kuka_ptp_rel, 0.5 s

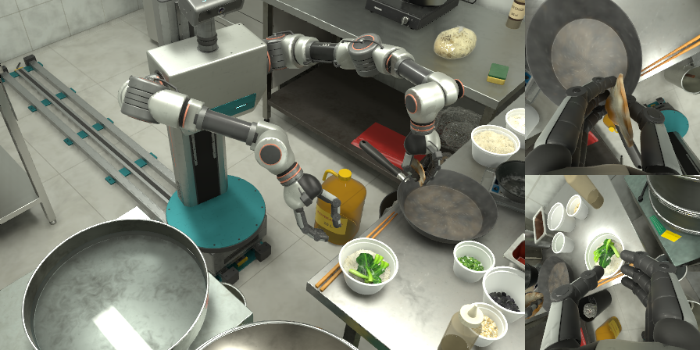R joints 127 15 -127 77 108 -38 163, 810 -83 186, 62 29 -73, -9 -90 -43, 24, tips 0 -22 145, 23 20 147, 0 20 147, -23 20 147. L joints 113 20 -114 33 -70 89 -103, 765 274 140, 20 4 -98, -38 -92 -12, 3, tips 0 10 145, 23 -2 146, 0 -11 148, -23 -4 146. Torso joints 459. Base. Camera 1411 -644 1139, -61 38 -69, 53 85 0

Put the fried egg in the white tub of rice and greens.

R: PTP_REL {A1 -4.17, A2 -1.18, A3 1.59, A4 -4.64, A5 0.93, A6 0.02, A7 -1.29}
R: GRIP(14.5)
R: SET_thumb({thumb_x 0.0, thumb_y 4.4, thumb_z -1.3})
R: SET_index({index_x 0.0, index_y -3.4, index_z -1.1})
R: SET_middle({middle_x 0.0, middle_y -3.4, middle_z -1.1})
R: SET_ring({ring_x 0.0, ring_y -3.4, ring_z -1.1})
L: PTP_REL {A1 0.09, A2 -0.24, A3 -0.56, A4 -0.24, A5 0.52, A6 0.06, A7 35.94}
L: GRIP(0.0)
